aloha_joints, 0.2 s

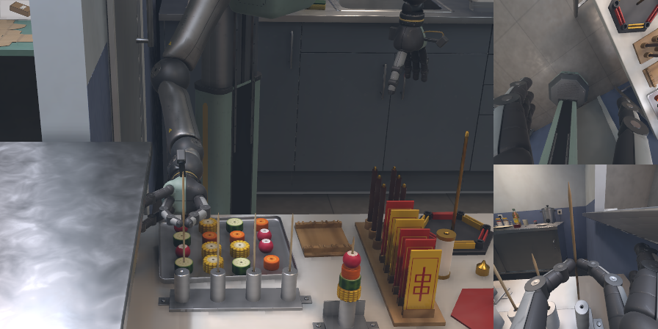R joints -19 27 34 75 19 4 126, 388 -834 176, 62 -78 -1, -78 -62 0, 0, tips 0 -9 145, 23 91 138, 0 8 146, -23 91 138. L joints 113 -1 -115 93 -63 21 -85, 481 -62 280, 0 0 -100, 0 -100 0, 126, tips 0 76 145, 23 -74 147, 0 -74 147, -23 -74 147. Torso joints 838. Base. Camera 1195 -1807 855, -52 75 -41, 82 57 2
[1.968, -0.026, -2.014, 1.627, -1.094, 0.371, -1.488, 1.00, 0.000, 0.076, 0.145, 0.023, -0.074, 0.147, 0.000, -0.074, 0.147, -0.023, -0.074, 0.147, -0.329, 0.472, 0.588, 1.303, 0.336, 0.071, 2.199, 0.00, 0.000, -0.009, 0.145, 0.023, 0.091, 0.138, 0.000, 0.008, 0.146, -0.023, 0.091, 0.138, 0.838, 0.000, 0.000, 0.000]

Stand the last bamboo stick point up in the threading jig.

[1.968, -0.025, -2.014, 1.627, -1.094, 0.371, -1.488, 1.00, 0.000, 0.076, 0.145, 0.023, -0.074, 0.147, 0.000, -0.074, 0.147, -0.023, -0.074, 0.147, -0.327, 0.476, 0.592, 1.288, 0.332, 0.086, 2.206, 0.00, 0.000, -0.005, 0.143, 0.023, 0.091, 0.138, 0.000, 0.002, 0.144, -0.023, 0.091, 0.138, 0.838, 0.000, 0.000, 0.000]
